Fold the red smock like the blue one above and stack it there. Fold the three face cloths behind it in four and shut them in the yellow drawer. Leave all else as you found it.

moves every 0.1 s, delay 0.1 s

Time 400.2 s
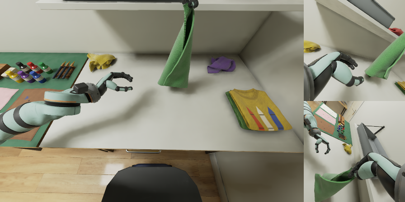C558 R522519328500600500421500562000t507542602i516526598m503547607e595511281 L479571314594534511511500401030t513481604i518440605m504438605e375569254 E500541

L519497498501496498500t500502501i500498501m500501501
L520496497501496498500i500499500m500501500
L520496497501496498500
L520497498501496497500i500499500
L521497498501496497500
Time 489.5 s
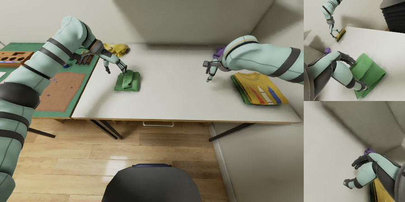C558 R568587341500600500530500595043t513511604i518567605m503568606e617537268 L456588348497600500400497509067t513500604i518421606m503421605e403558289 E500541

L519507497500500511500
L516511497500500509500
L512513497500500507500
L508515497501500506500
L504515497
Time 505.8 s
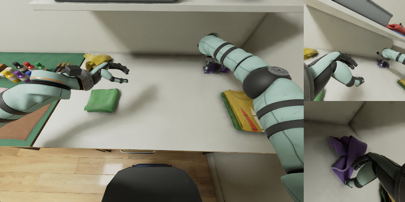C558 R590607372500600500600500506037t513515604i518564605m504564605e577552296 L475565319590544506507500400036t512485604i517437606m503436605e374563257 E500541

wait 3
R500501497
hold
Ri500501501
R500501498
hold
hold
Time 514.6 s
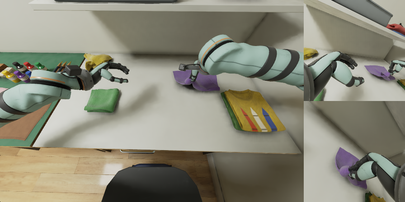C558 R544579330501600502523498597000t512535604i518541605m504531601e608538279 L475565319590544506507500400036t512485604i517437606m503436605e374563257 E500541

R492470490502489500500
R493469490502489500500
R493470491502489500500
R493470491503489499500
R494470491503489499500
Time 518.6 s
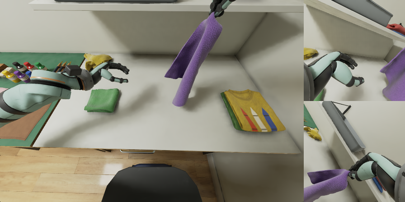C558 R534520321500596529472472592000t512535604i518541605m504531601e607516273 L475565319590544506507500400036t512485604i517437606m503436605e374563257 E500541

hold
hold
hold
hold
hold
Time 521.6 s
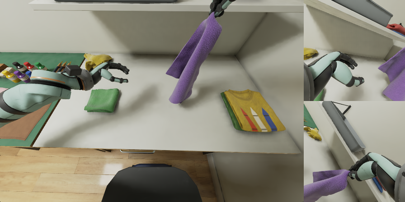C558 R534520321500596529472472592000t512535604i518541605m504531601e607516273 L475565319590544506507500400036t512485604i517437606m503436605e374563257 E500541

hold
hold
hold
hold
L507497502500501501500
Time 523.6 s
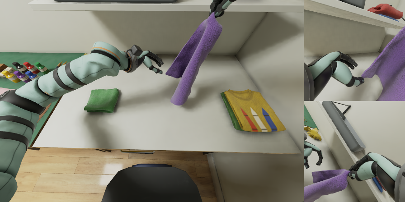C558 R535520321500596529472472592000t512535604i519541605m504531601e607516273 L508566331581558495494500400036t512485604i517437606m503436605e404565288 E500541

hold
hold
hold
hold
hold
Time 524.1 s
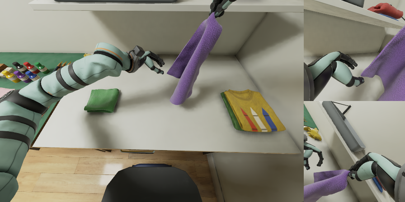C558 R535520321500596529472472592000t512535604i519541605m504531601e607516273 L509566331581558495494500400036t512485604i517437606m503436605e404565288 E500541

hold
hold
hold
hold
L500499498
L503501499
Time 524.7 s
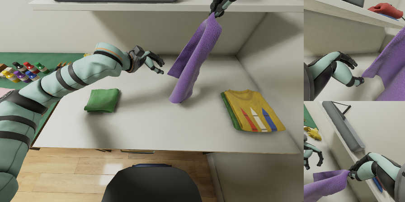C558 R535520321500596529472472592000t512535604i519541605m504531601e607516273 L509566331581558495494500400036t512485604i517437606m503436605e404565288 E500541

L505503500
L506504500
L507505500
L509505500
L509505500
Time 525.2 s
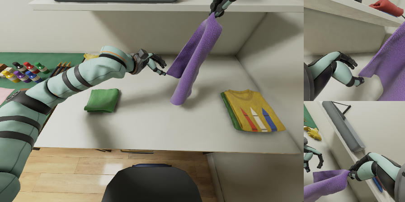C558 R535520321500596529472472592000t512535604i519541605m504531601e607516273 L511569332581558495494500400036t512485604i517437606m503436605e407567288 E500541

L509505500
L510505499
L510504499
L510502499
L508501498
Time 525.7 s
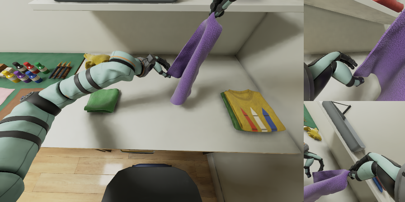C558 R535520321500596529472472592000t512535604i519541605m504531601e607516273 L517573332581558495494500400036t512485604i517437606m503436605e412570290 E500541

L506501498
L504501499
L501499499
hold
hold
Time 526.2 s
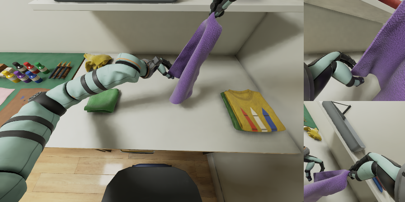C558 R535520321500596529472472592000t512535604i519541605m504531601e607516273 L520574332581558495494500400036t512485604i517437606m503436605e415571290 E500541

Lt500497500i500504500m500503500
Lt500495500i500506500m500505500
Lt500495500i500507500m500505500
Lt500495500i500507500m500505500
Lt500496500i500507500m500505500
Lt500496500i500507500m500505500
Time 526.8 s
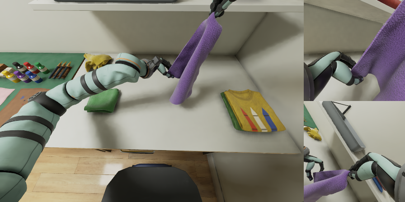C558 R535520321500596529472472592000t512535604i519541605m504531601e607516273 L520574332581558495494500400023t512479604i517445606m503442605e415571290 E500541

Lt500496500i500507500m500505500
Lt500496500i500507500m500505500
Lt500496500i500507499m500506500
Lt500496500i500507499m500506500
Lt500495500m500506500
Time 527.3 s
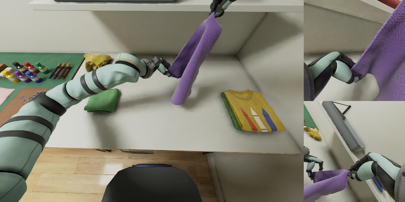C558 R535520321500596529472472592000t512535604i519541605m504531601e607516273 L520574332581558495494500400009t513474604i517455606m503450606e415571290 E500541

Lt500495500i500504499m500506499
Lt500495500i500505499m500506500
Lt500493500m500506500
Lt500493499m500505500
Lt500492498i499506498m500502499
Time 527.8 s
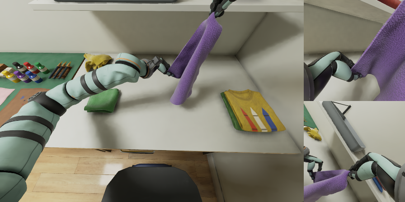C558 R535520321500596529472472592000t512535604i519541605m504531601e607516273 L520574332581558495494500400001t513472606i518458605m503458606e415571290 E500541

Lt502480493i498513495m501506497
Lt503471488i497519491m501508495
Lt504468485i497521489m501510494
hold
hold
hold
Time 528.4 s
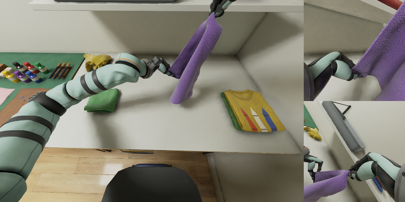C558 R535520321500596529472472592000t512535604i519541605m504531601e607516273 L520574332581558495494500400000t511470605i518459605m503461605e415571290 E500541

Li497520489m501508495
hold
hold
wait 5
R503499498500498499500 L496494497501500502500
R507499497499495498500 L492490495502499505500
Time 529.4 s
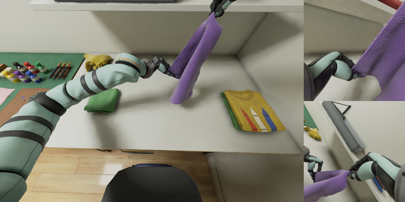C558 R535520321500596529471472592000t512535604i519541605m504531601e607516273 L520573332581558495494500400000t511470605i518458605m503461605e415571290 E500541

R509499496498493497500 L490487493502499507500
R510500496498492496500 L489484492503499509500
R512500496498491495500 L488483492503499510500
R513500496498491495500i494471481e507509496 L488482491503499510500
R512500496498491495500e506509497 L488482491503499510500
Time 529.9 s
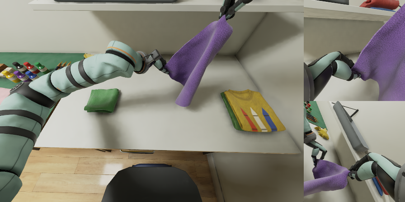C558 R542521320504597526455479587000t512535604i519541605m504531601e612520269 L513566328570572501496505400000t511470605i518458605m503461605e411559292 E500541

R512501496498491495500e508509495 L488482491503499510500
R513502495498491496500e508509494 L490481491502499510500
R514503495497491496500 L492480490502498509500
R514503496497491495500 L494480490501498509500
R514503496497492495500 L496480489501498509500
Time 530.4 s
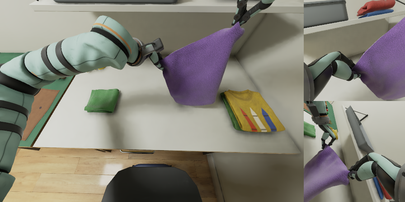C558 R549523318507597523440486579000t512535604i519540605m504531601e616523266 L508558324557582506498509400000t511470605i518459605m503461605e410547294 E500541

R514504496497492495500 L497479489501498509500
R513505496497491495500 L498478489500498510500
R512506496497492495500 L499478490500497510500
R512507496496492495500 L500479490501498509500
R511508496495492495500 L502478490501499509500
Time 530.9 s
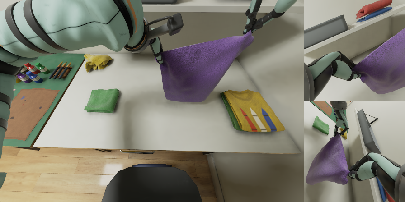C558 R557527316513597519427496569000t512535604i519540605m504531601e620525262 L506547319541591509501510400000t511470605i518459605m503461605e415530294 E500541

R510509496494493495500 L504478491500499510500
R509509496494493495500 L505479492500499510500
R508508496495493495500 L506481493500500510500
R507507496496494496500 L505483494500500508500
R506505497497496498500 L504486494500500505500
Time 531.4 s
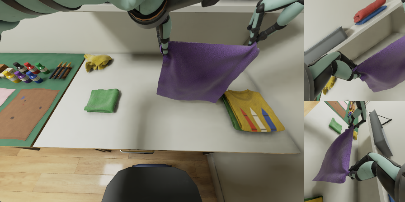C558 R562533314519598511419509558000t512535604i519540605m504531601e621527260 L508537315523597510500510401000t511470605i518459605m503461605e424513292 E500541

R502502498498498499500 L501491496500500503500
hold
hold
hold
hold
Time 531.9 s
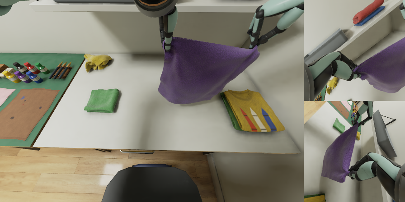C558 R564534314520598509417512555000t512535604i519540605m504531601e621527259 L509534315520598510500510401000t511470605i518459605m503461605e427509291 E500541

hold
hold
hold
hold
hold
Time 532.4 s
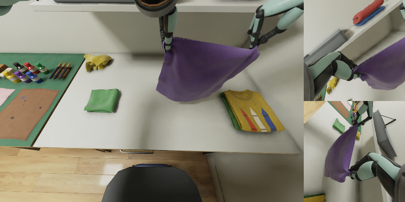C558 R564534314520598509417512555000t512535604i519540605m504531601e621527259 L509534314520598510500510401000t511470605i518459605m503461605e427509291 E500541

hold
hold
hold
hold
R500499500 L499499501 B499500500
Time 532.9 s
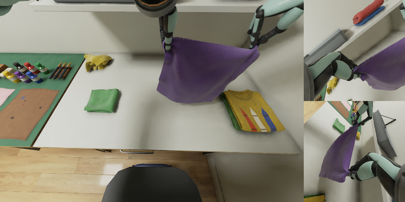C558 R564534314520598509417512555000t512535604i519540605m504531601e621527259 L509534314520598510500510401000t511470605i518459605m503461605e427509291 E500541

R500499502 L499499502 B497500500
R500498503 L499498503 B495501500
R500497504 L500497504 B494501500
R499497505 L499498505 B493501500
R500499507 L500499507 B492501500
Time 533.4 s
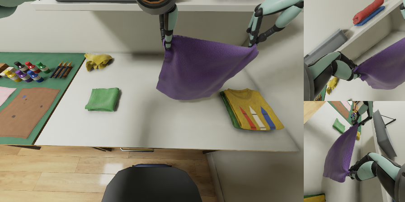C558 R564534317520598509417512555000t512535604i519540605m504531601e620528261 L510534317520598510500510401000t511470605i518459605m503461605e428510292 E500541

R501499509 L500499509 B490501500
R501498510 L500498510 B489502500
R501498510 L501498510 B488502500
R500498511 L500498511 B487502500
R501498513 L500499512e505513506 B486502500
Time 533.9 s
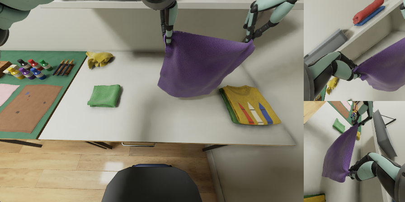C558 R565534322520598509417512555000t512535604i519540605m504531601e619529265 L511534323520598510500510401000t511470605i518459605m503461605e429512293 E500541

R501498513 L501498513e506513506 B485502500
R501499514 L501498514e505509504 B485502500
R501498514 L501498514 B484502500
R501498514 L501498514 B484502500
R501498514 L501499514 B484502500
